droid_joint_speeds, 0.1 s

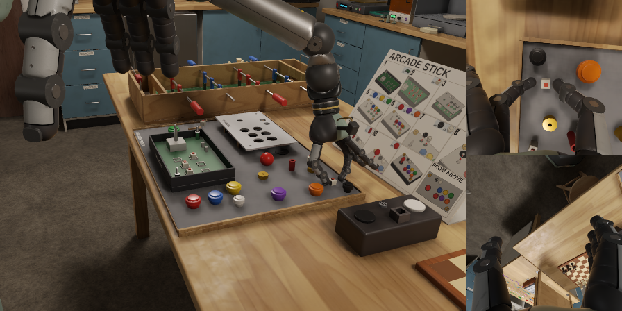R joints -39 139 48 111 -73 32 61, 493 -266 417, 0 0 -100, 0 100 0, 126, tips 0 -75 145, 23 74 147, 0 74 147, -23 74 147. L joints 68 33 -95 35 -50 16 131, 685 370 32, 23 -24 -94, -81 -58 -5, 24, tips 0 22 145, 23 -99 132, 0 -20 146, -23 -101 131. Torso joints 852. Base. Camera 655 -545 507, -20 88 -44, 97 23 2

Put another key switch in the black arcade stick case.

[0.00, 0.00, 0.00, 0.00, 0.00, 0.00, 0.00, 0.00, 0.000, 0.000, 0.000, 0.000, 0.000, 0.000, 0.000, 0.000, 0.000, 0.000, 0.000, 0.000, 0.00, 0.00, 0.00, 0.00, 0.00, 0.00, 0.00, 0.81, 0.000, 0.000, 0.000, 0.000, 0.000, 0.000, 0.000, 0.000, 0.000, 0.000, 0.000, 0.000, 0.000, 0.000, 0.000, 0.00]
